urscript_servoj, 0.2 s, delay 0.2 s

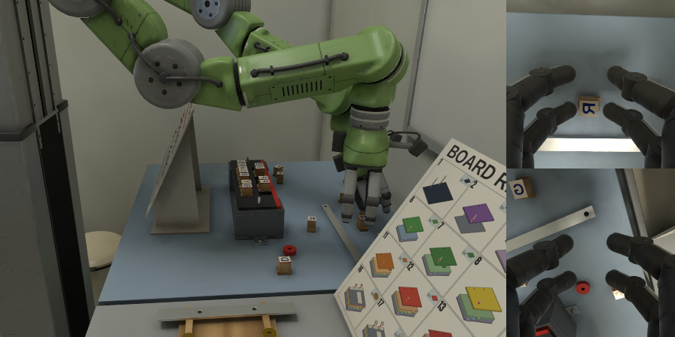R joints 8 4 26 72 135 127 -123, 511 -260 114, 0 0 -100, -34 -94 0, 27, tips 18 -21 146, 18 21 147, -18 21 147, -18 -21 146. L joints -37 36 21 10 0 -60 152, 598 -121 54, 36 0 -93, 0 -100 0, 25, tips 19 21 146, 18 -20 147, -18 -20 146, -18 20 146. Torso joints 830. Base. Camera 259 -884 434, 11 93 -36, 99 -11 2
servoj([0.1399, 0.0629, 0.4593, 1.2565, 2.3525, 2.2205, -2.1499]) # right
rq_move(201) # right
set_thumb([0.018, -0.021, 0.146]) # right
set_index([0.018, 0.021, 0.147]) # right
set_middle([-0.018, 0.021, 0.147]) # right
set_ring([-0.018, -0.021, 0.146]) # right
servoj([-0.6431, 0.6332, 0.3696, 0.1753, -0.0056, -1.0442, 2.6464]) # left
rq_move(205) # left
set_thumb([0.019, 0.021, 0.146]) # left
set_index([0.018, -0.020, 0.147]) # left
set_middle([-0.018, -0.020, 0.146]) # left
set_ring([-0.018, 0.020, 0.146]) # left
set_torso([0.830])
set_base([0.000, 0.000, 0.0000])

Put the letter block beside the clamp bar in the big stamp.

servoj([0.1410, 0.0614, 0.4667, 1.2480, 2.3550, 2.2183, -2.1494]) # right
set_thumb([0.018, -0.022, 0.146]) # right
set_index([0.018, 0.022, 0.147]) # right
set_middle([-0.018, 0.021, 0.146]) # right
servoj([-0.6472, 0.6252, 0.3524, 0.1974, -0.0194, -1.0306, 2.6462]) # left
rq_move(203) # left
set_index([0.018, -0.021, 0.147]) # left
set_base([0.000, 0.000, -0.0001])
